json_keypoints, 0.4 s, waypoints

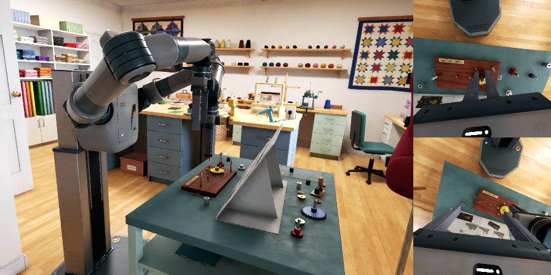R 495 -169 266, 0 0 -100, 0 100 0, 128. L 505 -4 113, 0 1 -100, -1 100 1, 17. Base. Camera 677 -1084 442, -16 96 -24, 98 18 4
{"right": {"points": [495.2, -168.7, 386.2, 494.9, -242.7, 266.2, 494.9, -94.7, 266.2]}, "left": {"points": [505.8, -4.9, 233.1, 505.3, 14.6, 113.3, 505.7, -22.1, 113.0]}, "base": [0.0, 0.0, 0.000]}

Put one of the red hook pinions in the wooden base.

{"right": {"points": [495.1, -168.8, 386.2, 495.0, -242.8, 266.2, 495.0, -94.8, 266.2]}, "left": {"points": [504.4, -28.2, 192.1, 504.4, -17.6, 72.1, 504.3, -37.6, 72.0]}}
